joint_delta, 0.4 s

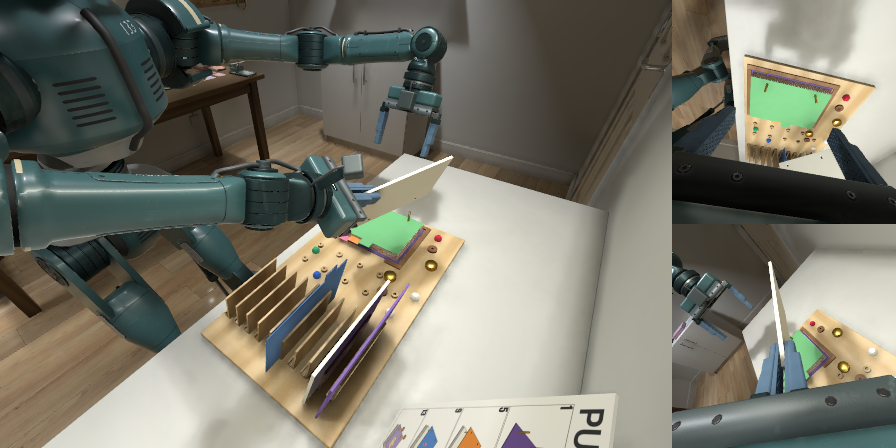R joints 99 30 -118 96 -10 0 -46, 551 41 229, 40 82 -41, 70 -56 -44, 4. L joints 75 46 -66 62 97 -98 90, 545 317 192, -11 -36 -92, 96 -28 -1, 110. Torso joints 387. Base. Camera 664 -380 522, -30 72 -63, 93 37 -2

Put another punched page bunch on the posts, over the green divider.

R480492509550521386520496 L500501500501500500500500 B500500500
